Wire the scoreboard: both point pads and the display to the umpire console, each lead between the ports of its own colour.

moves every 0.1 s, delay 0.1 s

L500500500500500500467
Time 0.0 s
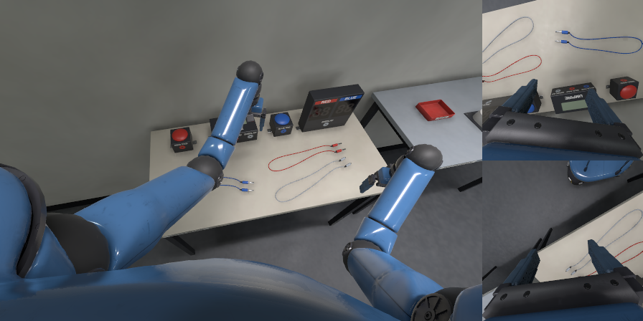C559 R627680324500600500401500516094e582646263 L510659382500600500401500516094e480624312

L502502498500502500500
L506506495501505500460
L512513490501511500460
L518519485502517499460
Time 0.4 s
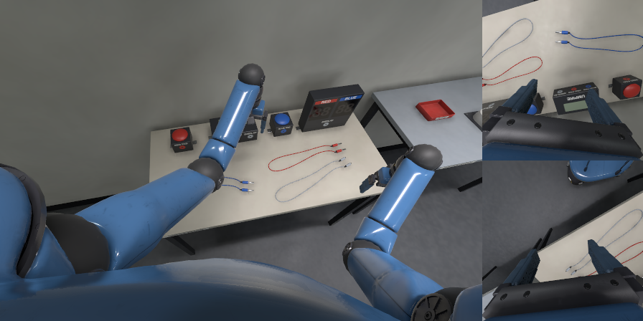C559 R627680324500600500401500516094e582646263 L513662380500600501403500524080e481626309

L524524479502521499460
L528526475503524499463
L531526473503526498500
L532525471502527498500
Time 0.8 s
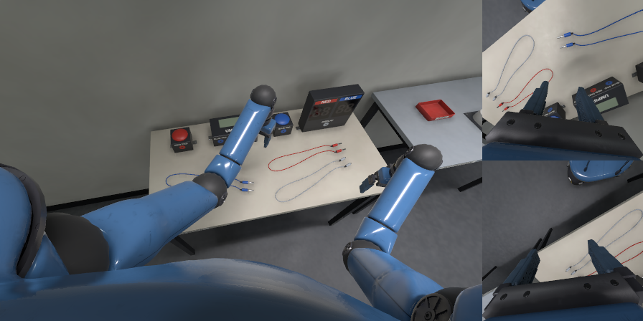C559 R627680324500600500401500516094e582646263 L527675368504600505421500561044e483633300

L533523470502527497500
L533522468502527497500
L533520468502526497500
L534518468501526497500
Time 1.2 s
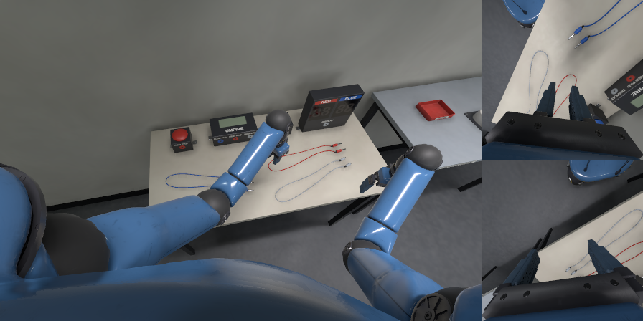C559 R627680324500600500401500516094e582646263 L540683356509599506448500586028e486637291

L534517467501526497500
L534515467501526497500
L532512469500524497500
L529510471500522497500
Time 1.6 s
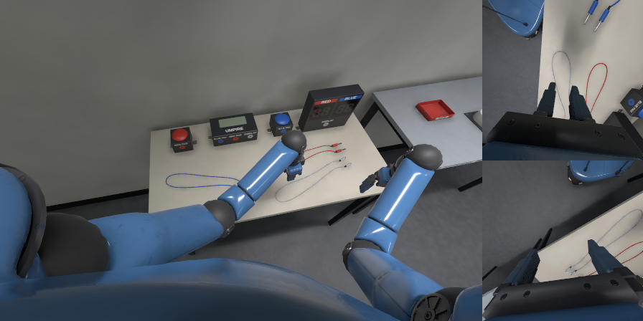C559 R627680324500600500401500516094e582646263 L555690342514599502485500599028e489638285

L523507477500518497500
L515504485500512498500
L508501492500506499500
hold
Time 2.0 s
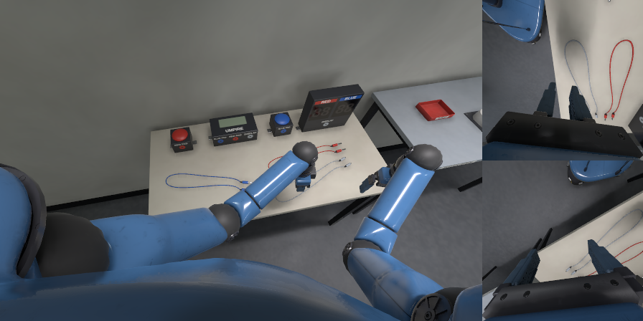C559 R627680324500600500401500516094e582646263 L563692335517599499505500600028e492638283

hold
hold
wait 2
B502496502
B506489506
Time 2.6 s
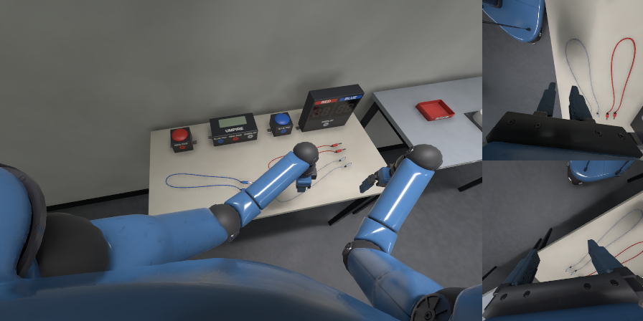C559 R627680324500600500401500516094e582646263 L563692335517598499505500600028e492638283

R501500500 B510480510
B513473512
B517467515
B520461519
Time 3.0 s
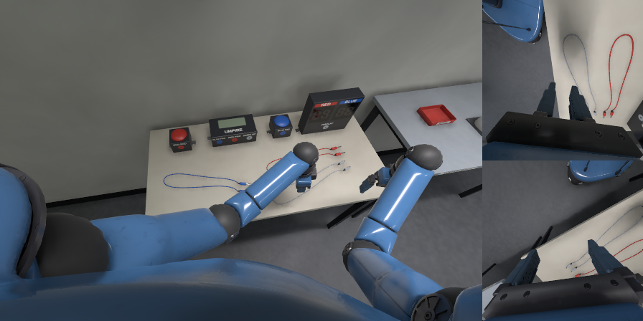C559 R628680324500600500401500516094e585646264 L563692335518598499505500600028e495638284

B523455522
B525451524
B528448526
B530445528
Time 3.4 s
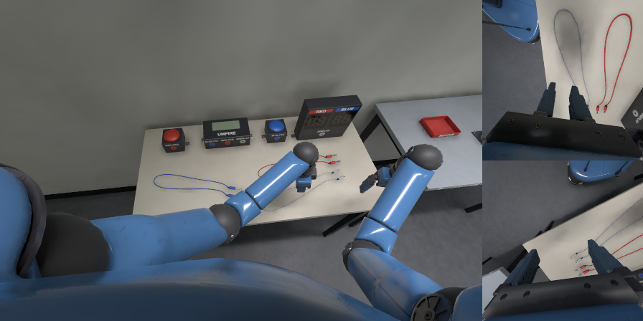C559 R627680324500600500401500516094e585646265 L563692335517598499505500600028e495638285

B531442529
B531440529
B532439530
B532440530
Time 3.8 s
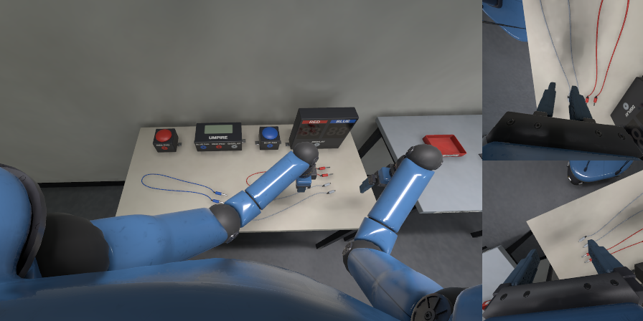C559 R627680324500600500401500516094e585646265 L563692335517598499505500600028e495638284

B531441529
B529443528
L499500500 B528447527
B526450525
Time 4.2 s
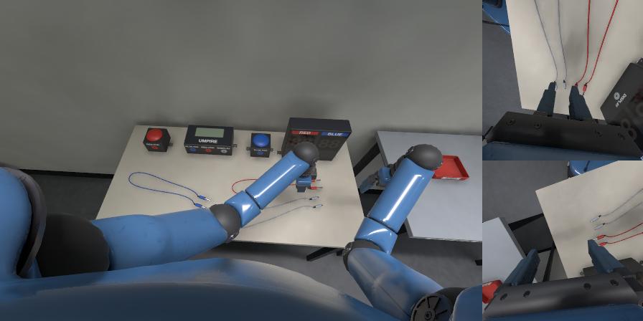C559 R627680324500600500401500516094e584646265 L563693334517599499505500600028e494638284

B524454522
B521460519
B517466517
B514472514
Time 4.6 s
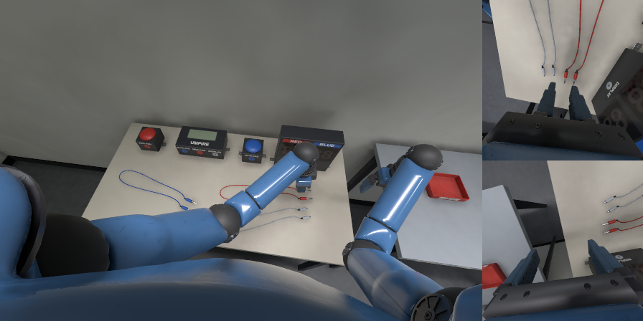C559 R627680324500600500401500516094e582646264 L562693334517599499505500600028e492638283

B510479511
B507486507
B503494503
hold
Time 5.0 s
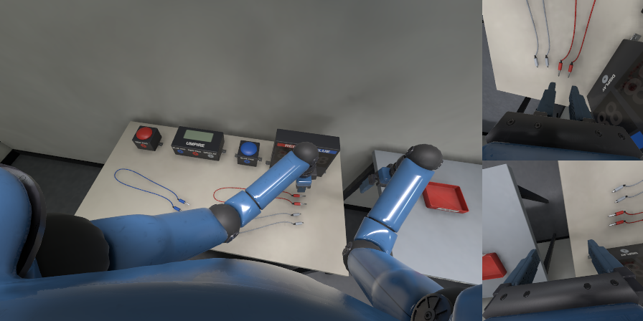C559 R627680324500600500401500516094e581646263 L562693334517599499505500600028e491638283

hold
hold
hold
hold
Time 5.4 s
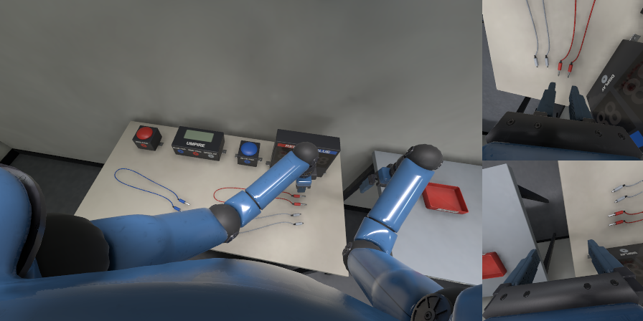C559 R627680324500600500401500516094e583646263 L563692335517598499505500600028e493638283

hold
R500503500e500503500 L500503500e500503500
R499509500e500510500 L499510500e500510500
R499517499e500517500 L499518499e500517500
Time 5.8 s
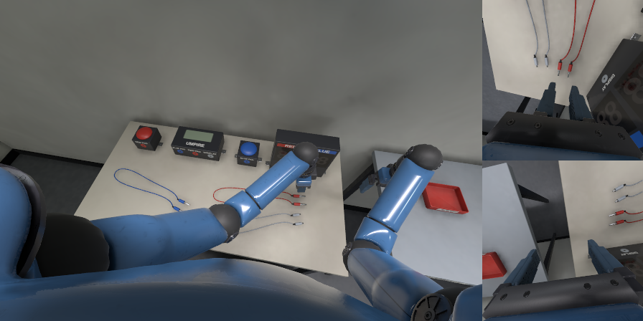C559 R627680324500600500401500516094e581646263 L563693335517599499505500600028e492638283

R499523500e499521499 L500523500e500520500
R500525500e499521499 L500524500e500521500
R501522500e500520500 L500521500e500520500
R501519500e500519500 L500519500e500520500
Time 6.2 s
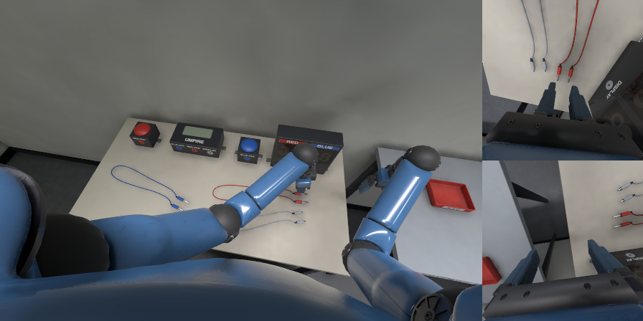C559 R627682324500600500401500516094e582647262 L563694334517599499505500600028e492639283

R500517500e500519501 L500517500e500520500
R499512500e501519502 L500512500e500519500
hold
hold
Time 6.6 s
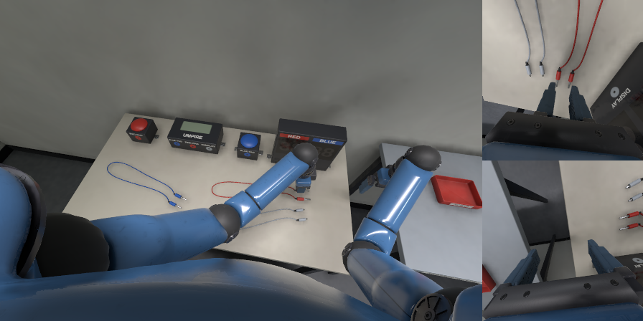C559 R627680324500600500401500516094e582646263 L563692335517599499505500600028e492638283

hold
hold
hold
L502507498
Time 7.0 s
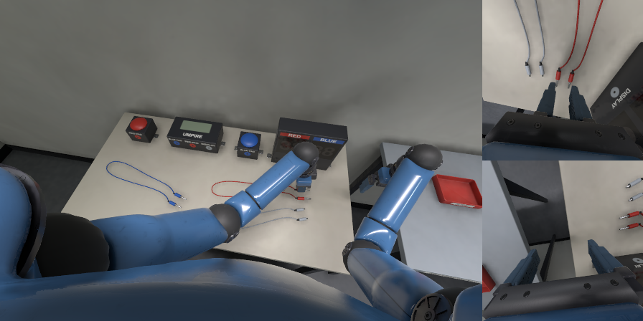C559 R627680324500600500401500516094e582646263 L563692335517598499505500600028e492638283

L504515496
L506523494
L507530493500499500500
L506533494
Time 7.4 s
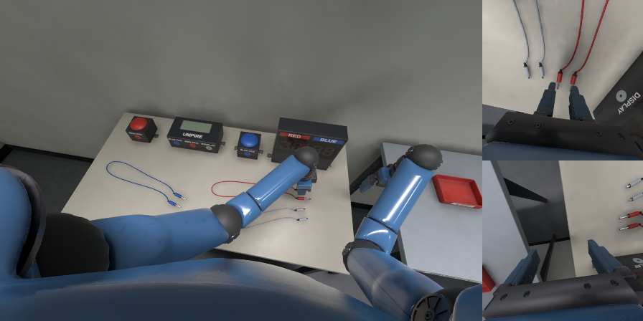C559 R627680324500600500401500516094e582646263 L565701333517599499505500600028e494637283

L505532496
L503528498
L501522499
L500513499
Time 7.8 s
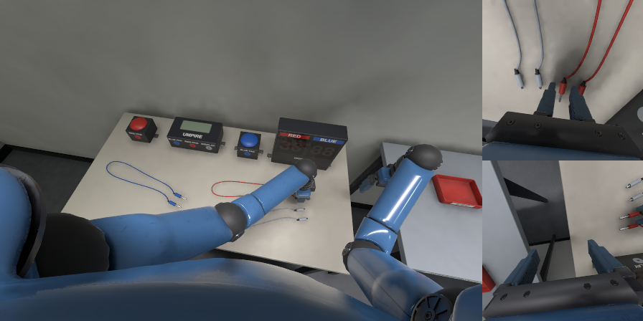C559 R627680324500600500401500516094e582646263 L567714331517599499504500600028e497635284

L499506499
L500502500
hold
hold
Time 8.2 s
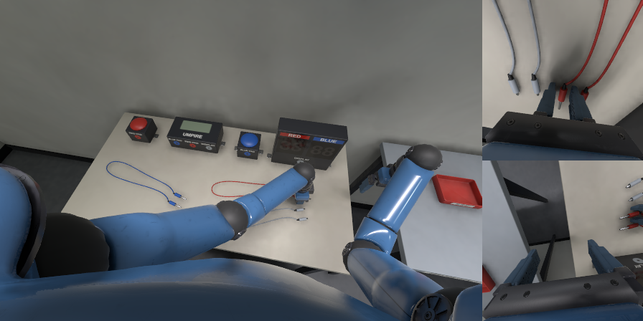C559 R627680324500600500401500516094e582646263 L567717331517599499504500600028e497635285

L500500500500500500471
hold
hold
hold
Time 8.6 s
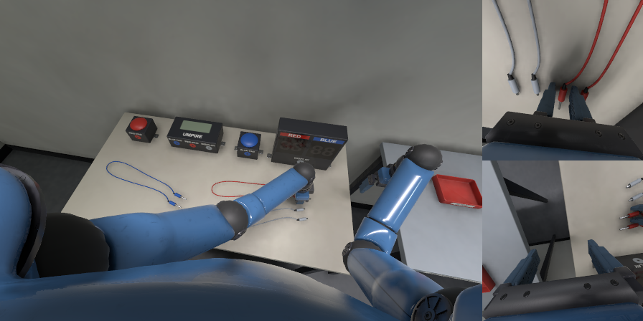C559 R627680324500600500401500516094e582646263 L567717331517599499504500600023e497635284

hold
hold
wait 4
L499500499
hold
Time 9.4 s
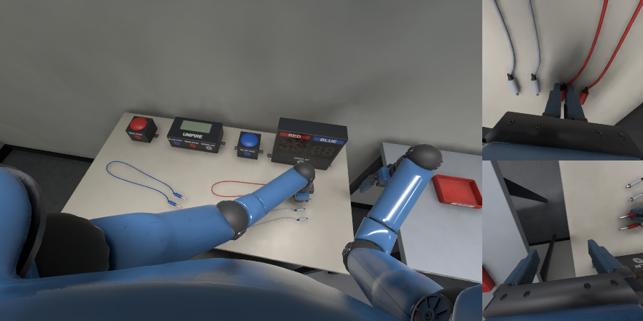C559 R627680324500600500401500516094e582646263 L567717331517599499505500600012e497635284

hold
hold
L498497500500499500500
L495492501500498500500
L486484504500494500500
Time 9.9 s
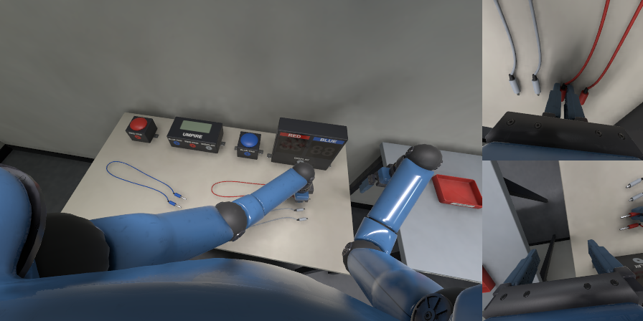C559 R627680324500600500401500516094e582646263 L566715331517599499503500600012e495636283

L475479507500490500500
L460480510500486500500
L450482513500483500500
L445486515500481500500
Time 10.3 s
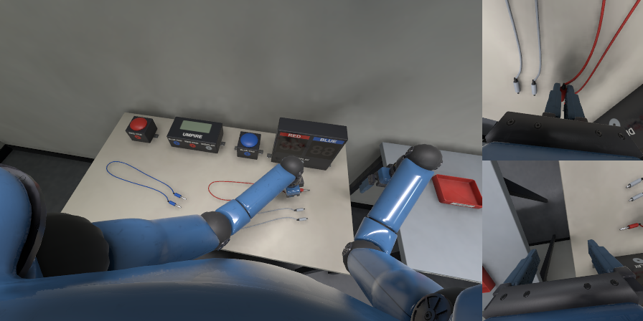C559 R627680324500600500401500516094e582646263 L550707335517598503483500599012e482644278

L443490516500481500500
L442494516500481500500
L442496516500481500500
L442498516500481501500
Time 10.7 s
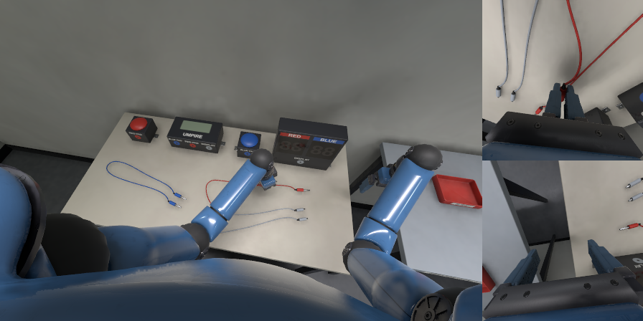C559 R627680324500600500401500516094e582646263 L524703342517598508455500589012e469649272

L442499517500481501500
L442500518500480500500
L441500519500480500500
L442501519500481501500
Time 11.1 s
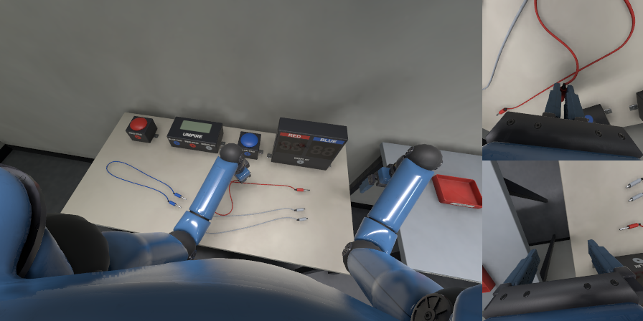C559 R627680324500600500401500516094e582646263 L498703349514598512431501572012e461651268

L443502519501481501500
L443503520501481501500
L443504521500481501500
L443504522500481500500
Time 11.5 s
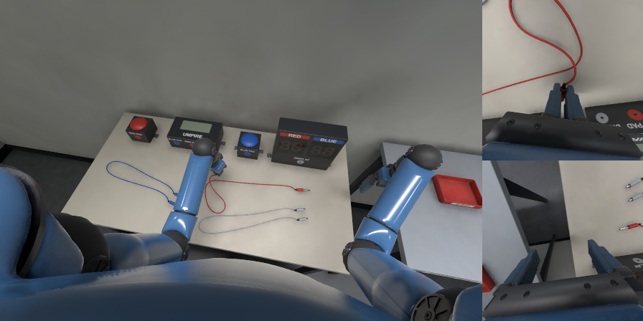C559 R627680324500600500401500516094e582646263 L472704358509598515413501549012e456651270

L445505524501481500500
L448506528501482501500
L453506530500484501500
L465505531500488501500
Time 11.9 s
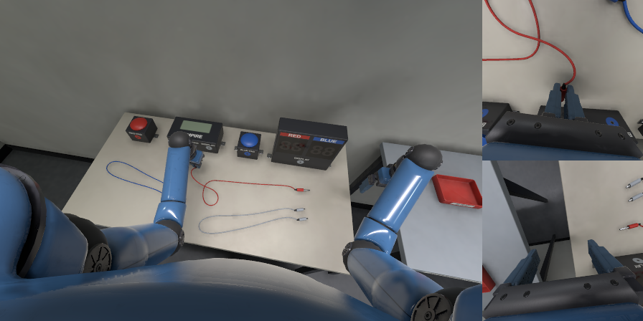C559 R627680324500600500401500516094e582646263 L449707369505598518403501524012e452649279

L477504529500492501500
L489502521
L497500512501499500500
L500500505
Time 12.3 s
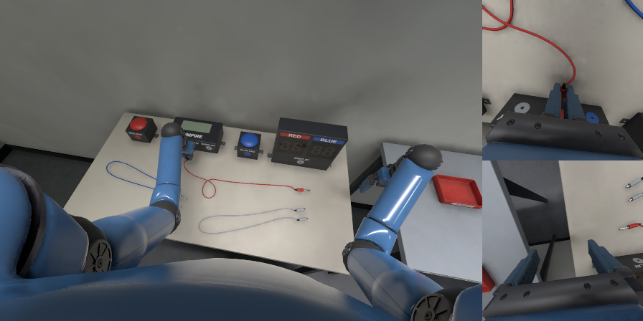C559 R627680324500600500401500516094e582646262 L443708378503598518401500517012e450645288

hold
L500499500
hold
hold
hold
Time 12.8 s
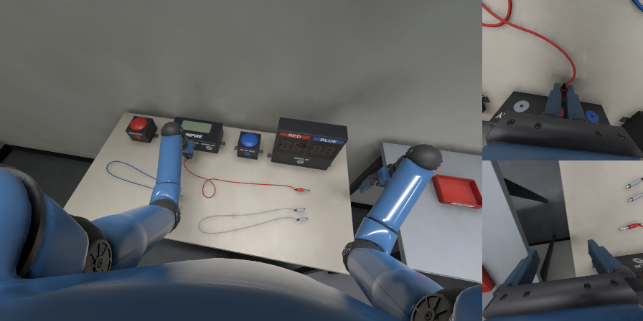C559 R627680324500600500401500516094e582646263 L443708379503598519401500517012e450645289

L501499503
L502499506
L502499507
L501500506
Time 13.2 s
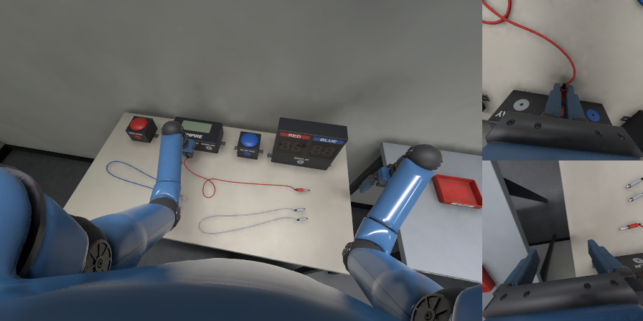C559 R627680324500600500401500516094e582646263 L443708381503598519401500517012e450644291

L501500506
L502499506
hold
L501499501
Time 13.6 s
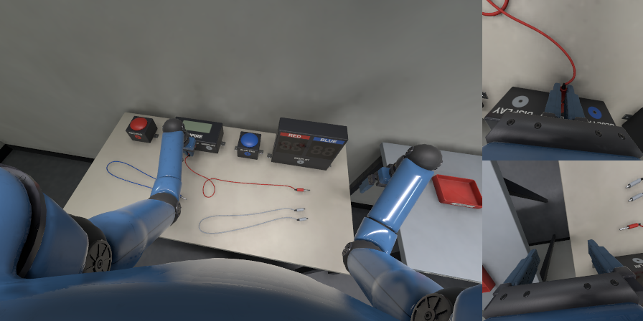C559 R627680324500600500401500516094e582646263 L444708383503598518401500516012e450642293

hold
hold
L501499504
L502499509
L502499511
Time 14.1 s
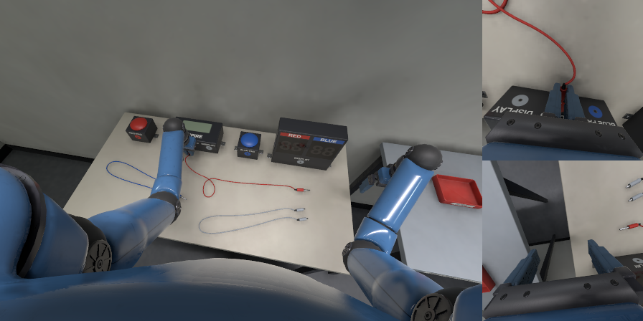C559 R627680324500600500401500516094e582646263 L444708384503598518401500516012e450641295

L502499511
L502499512
L503499514
L503499516
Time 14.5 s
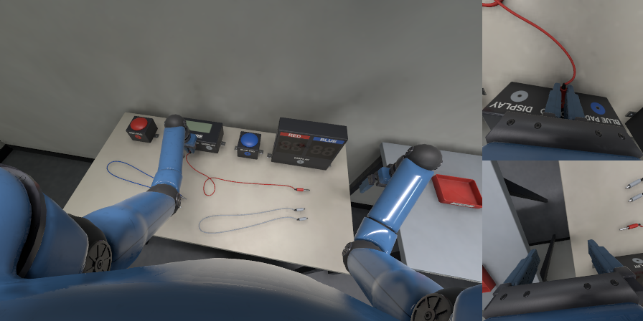C559 R627680325500600500401500516094e582646264 L444708389503599517401500516012e450639301

L503499517
L502499514
L502499513
hold
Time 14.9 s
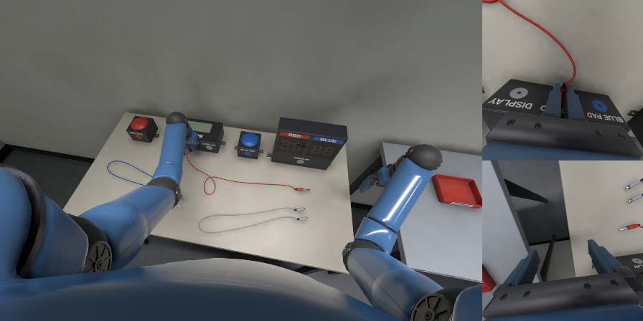C559 R627680325500600500401500516094e582646264 L445708390503599515401500517012e450637304

hold
L502499510
L501499507
L501499504
L501499501
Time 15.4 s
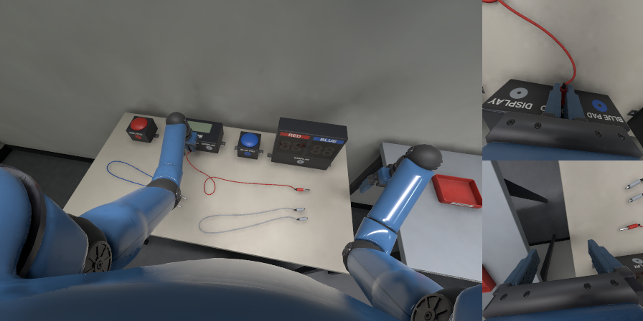C559 R627680324500600500401500516094e582646263 L445708389503599516401500516012e450638301

L501499500
L501499499
L501499499
hold
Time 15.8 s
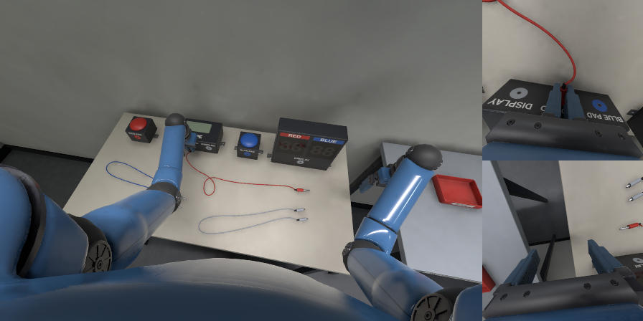C559 R627680324500600500401500516094e582646262 L444708388503598517401500516012e450639299

hold
L500499499500500500500
hold
hold
hold
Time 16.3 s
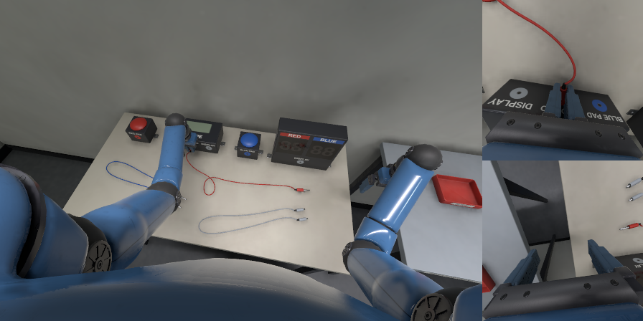C559 R627680324500600500401500516094e582646262 L444708388502598517401499516012e450639299

L500499498500500500516
hold
hold
hold
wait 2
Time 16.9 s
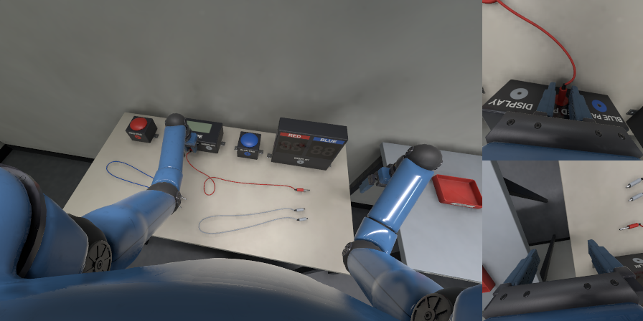C559 R627680324500600500401500516094e582646263 L444708388502598517401500516028e450639299

L499499499
L498495496501500499500
L500490489501501499500
L506484480501503500500
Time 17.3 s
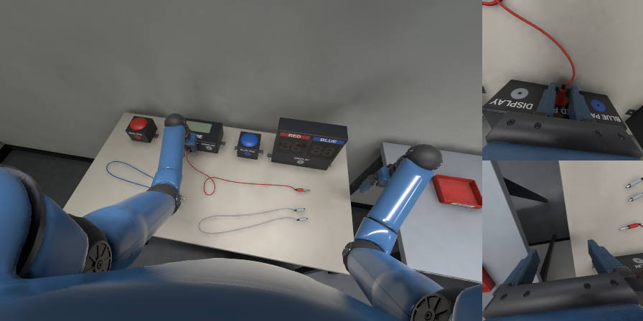C559 R627680324500600500401500516094e582646262 L444706385503598518401500517028e450641295

L517480474501506500500
L531482469500511500500
L543486469500516499500
L552491472500519499500
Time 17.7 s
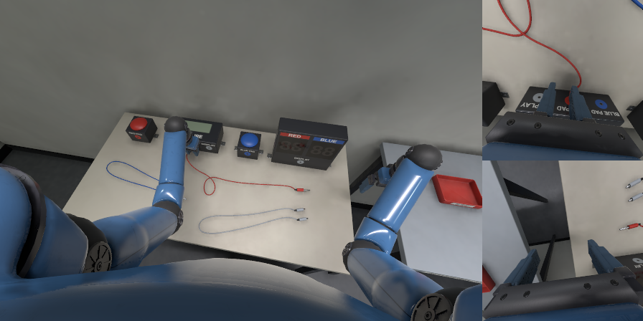C559 R627680324500600500401500516094e582646263 L454699375506598519404500529028e454647283

L557494475501520499500
L559497477501520499500
L559499478500520499500
L560499479500520499500
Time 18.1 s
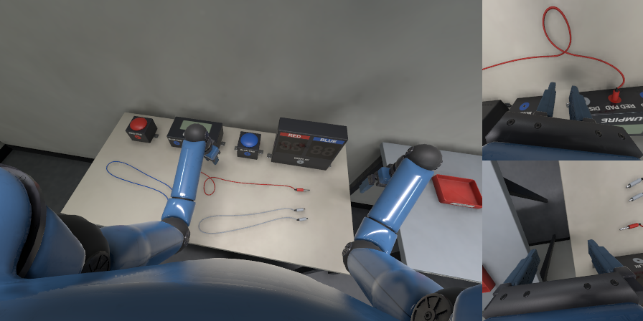C559 R627680324500600500401500516094e582646263 L483696363513598517420500559028e459649276

L561500480501520499500
L562501481501521498500
L562501482501521498500
L563502483500521499500
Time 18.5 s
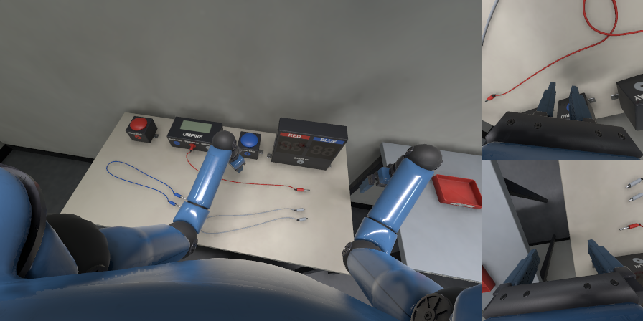C559 R627680324500600500401500516094e582646263 L507697356518597514439500579028e465649275

L563503483500521499500
L563503483500521498500
L562504483500521498500
L561504484500520498500
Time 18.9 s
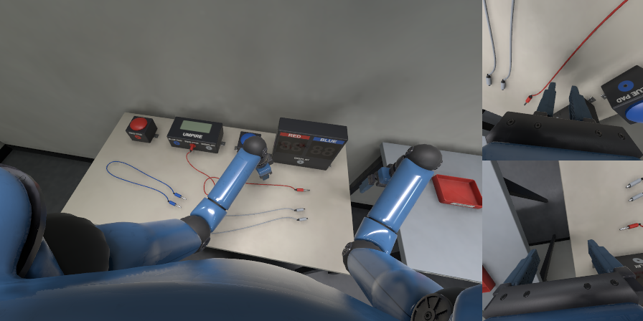C559 R627680324500600500401500516094e582646263 L535698348523597507467500595028e476645280

L559504484500520498500
L555504485500519498500
L547504488500516498500
L533503492500511499500
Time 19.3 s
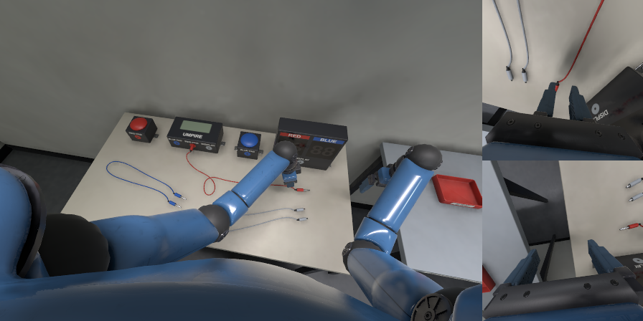C559 R627680324500600500401500516094e582646263 L560700342526597500496501600028e490638286

L519502496500506499500
L508500498
hold
hold
